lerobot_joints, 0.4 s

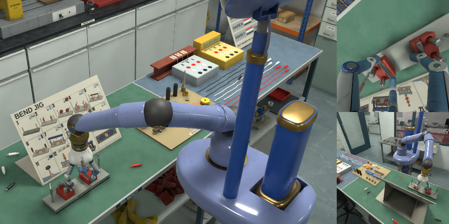R joints -76 63 -51 82 53 60 -16, 443 391 56, 2 0 -100, 87 50 1, 70, tips 0 -41 147, 43 25 146, -33 20 147. Torso joints 596. Base. Camera -541 1114 1218, 51 -64 -58, -75 -66 5
{"j1.pos": -76.1, "j2.pos": 63.1, "j3.pos": -51.2, "j4.pos": 82.2, "j5.pos": 52.5, "j6.pos": 59.7, "j7.pos": -16.1, "grip.pos": 49, "thumb_x.pos": 0.0, "thumb_y.pos": -41.0, "thumb_z.pos": 147.0, "index_x.pos": 43.1, "index_y.pos": 24.7, "index_z.pos": 146.3, "middle_x.pos": -33.5, "middle_y.pos": 19.6, "middle_z.pos": 146.6, "t1.pos": 595.7, "forward.pos": 0.0, "left.pos": 0.0, "turn_left.pos": 0.0}

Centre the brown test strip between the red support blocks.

{"j1.pos": -75.8, "j2.pos": 63.2, "j3.pos": -51.0, "j4.pos": 82.1, "j5.pos": 52.7, "j6.pos": 59.7, "j7.pos": -16.3, "grip.pos": 52, "thumb_x.pos": 0.0, "thumb_y.pos": -44.5, "thumb_z.pos": 147.0, "index_x.pos": 40.4, "index_y.pos": 22.9, "index_z.pos": 146.5, "middle_x.pos": -37.9, "middle_y.pos": 22.6, "middle_z.pos": 147.0, "t1.pos": 595.7, "forward.pos": 0.1, "left.pos": -0.2, "turn_left.pos": 0.0}
